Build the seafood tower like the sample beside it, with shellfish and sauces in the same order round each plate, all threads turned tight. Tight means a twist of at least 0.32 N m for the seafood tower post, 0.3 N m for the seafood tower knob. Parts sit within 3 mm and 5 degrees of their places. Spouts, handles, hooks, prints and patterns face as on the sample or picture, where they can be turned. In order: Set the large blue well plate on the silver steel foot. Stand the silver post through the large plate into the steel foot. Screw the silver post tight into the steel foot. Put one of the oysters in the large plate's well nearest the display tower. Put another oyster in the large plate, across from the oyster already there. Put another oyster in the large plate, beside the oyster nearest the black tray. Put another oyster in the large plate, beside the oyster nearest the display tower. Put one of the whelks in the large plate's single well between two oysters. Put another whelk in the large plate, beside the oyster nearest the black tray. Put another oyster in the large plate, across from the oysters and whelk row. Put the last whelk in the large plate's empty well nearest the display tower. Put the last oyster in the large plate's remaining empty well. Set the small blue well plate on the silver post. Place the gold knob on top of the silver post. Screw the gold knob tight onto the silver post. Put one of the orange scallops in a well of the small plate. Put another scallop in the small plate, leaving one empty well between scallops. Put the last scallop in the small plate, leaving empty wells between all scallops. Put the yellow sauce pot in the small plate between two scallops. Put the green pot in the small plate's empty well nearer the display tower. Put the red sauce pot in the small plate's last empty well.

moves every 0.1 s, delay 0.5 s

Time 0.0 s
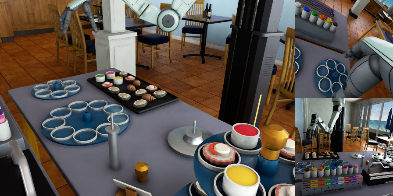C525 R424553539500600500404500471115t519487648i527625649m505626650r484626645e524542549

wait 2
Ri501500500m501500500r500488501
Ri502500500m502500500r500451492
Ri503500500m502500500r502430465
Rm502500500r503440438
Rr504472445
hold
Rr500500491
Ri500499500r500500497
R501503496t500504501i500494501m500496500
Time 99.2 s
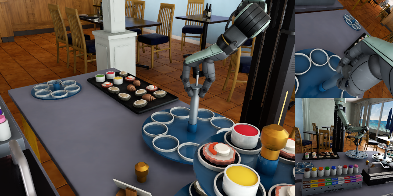C525 R540581433499600501420498560016t517537648i532567649m507577652r486552567e599530498

Rt502493501i501514500m500505498r500498506
Rt503495501i500516500m501504498r500497508
Rt503498501i498514500m501500499r500498508
Ri498503500r500499506
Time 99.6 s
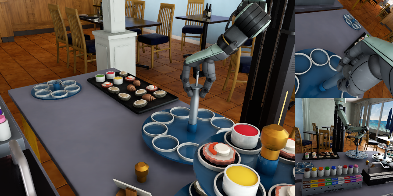C525 R540581433499600501420498560019t515536648i532569650m508580652r486552567e599529498

Ri499497501m500497500r500500504
hold
hold
hold
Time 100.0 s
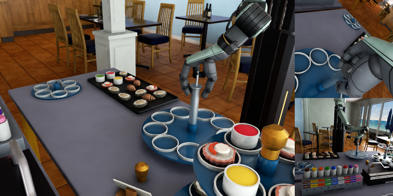C525 R540581434499600501420498561035t518530648i532583649m508585650r486549574e599530498

R503500500499499500500t500501500i500499500m500499500
R506500500498498499500
R505500500499496499500
R502500500500493500500
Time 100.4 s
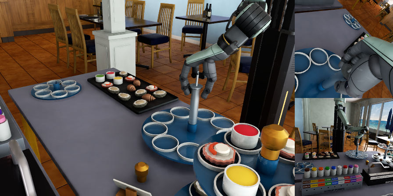C525 R540581434499600502420498560034t519530649i531583650m509582650r486548579e599530498

R501501500500485500500i499498499m499497499
R501500500500476500500i499497499
R501500500500467500500m500497499
R501501499499461500500
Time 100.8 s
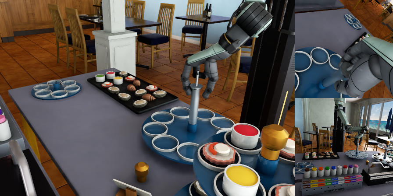C525 R541580434500600500419500559033t519530649i531583650m509583650r486548579e599531499

R501500498499460500500i500496500m501497500
R501500497499462500500m501498500
R501500495499463500500i500496499
R502500494499467500500
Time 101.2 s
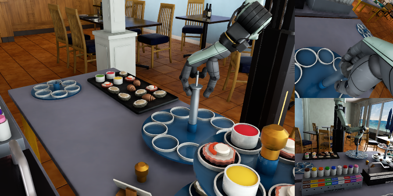C525 R542581434500600500406500534033t519531649i530583650m507582650r486548579e602535505

R503500494499474501500i500497499
R503500495499485501500i500499500m501500500
R502500497499494500500i500501501
Ri500502501
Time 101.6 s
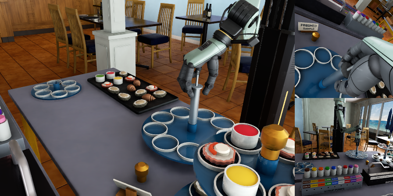C525 R541581435500600501403500476031t519531649i531582650m507580650r486548579e605543520

R501500500m501499499
Rt500502500i500498500
R501500500500502499500t500506500i500494500m500499500
R501500500500504499500i500494500m499499500
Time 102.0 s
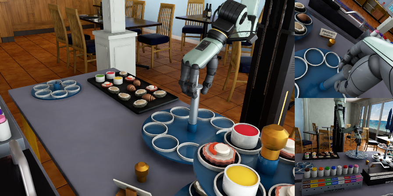C525 R542581434499600500415499447030t519531649i531579650m508582650r486548579e605546526

R501500499500503500500t500505500i500494500m499499500
R501500500500502500500t500505500i500494500
R500500500500502500500t500505500i500494500
R500500500500503500500t500505500i500493500
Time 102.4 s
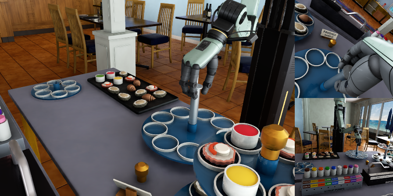C525 R542581434499600500415499447030t519532649i531579650m509582650r486548579e605546527

R500501501500503500500t500502500i500498500
R500501501500504500500t501512496i499492497m500493498r500500499
R500500501500507500500t503526490i497486494m500486495r500500497
R500500501500510500500t505537483i496480491m499480492r500500496
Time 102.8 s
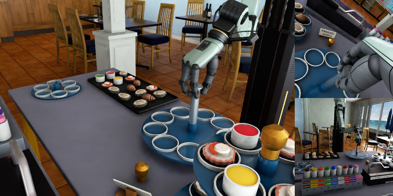C525 R542581433500600500413500451020t519539649i531572651m508583650r486548579e605546526

R500500501500511500500i496482492
R500499501500512500500m499479492r500500497
R500499502500512500500i496485494r500500497
R500499502500512500500r500501497
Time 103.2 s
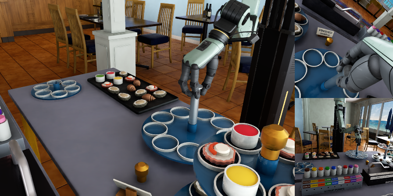C525 R542581433500600500410500457015t519541649i531568650m508582650r486548579e605545525

R501499502500512500500r500501497
R501499503500511500500
R501499503500507500500r500501497
hold
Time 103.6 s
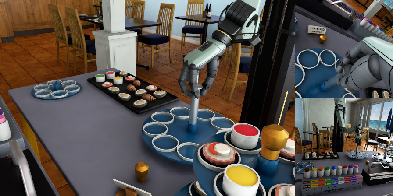C525 R542581433500600500404500472011t519543648i531566649m508582650r486548574e605544522

hold
R501499504500505500500m498478491r500501498
R501499504500509500500
R501499504500510500500
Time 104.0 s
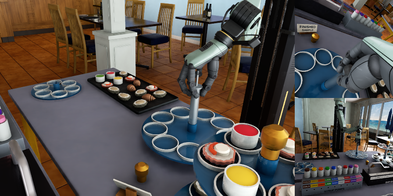C525 R542581433500600500401500487012t519544648i531567649m509582650r486549571e605543519

R502499505500509500500
R502499506500508500500
R502499506500506500500
R502499505500505500500
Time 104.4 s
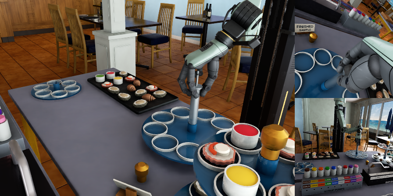C525 R541581432500600500400500493012t519544648i531566649m508583650r486551568e605542517

R502499505500505500500
R502499505500505499500t508534484r500501500
R503499505500506499500
R501499502500499501500
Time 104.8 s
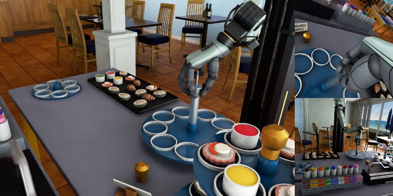C525 R541581432499600500400499504011t517544648i530566649m507583650r486551568e604541515

Rm500476490
hold
hold
hold
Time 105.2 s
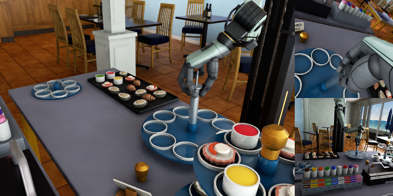C525 R541581432500600500400500510011t517544648i530566649m507583650r486552567e604540513

R502499503499499499500t505523491i498490496m499484494
R502499504499497499500t501506498i500498499m500496499
R502499504499496499500t500499500i499500500m499500500
R502500503499493500500i499500500m500501500
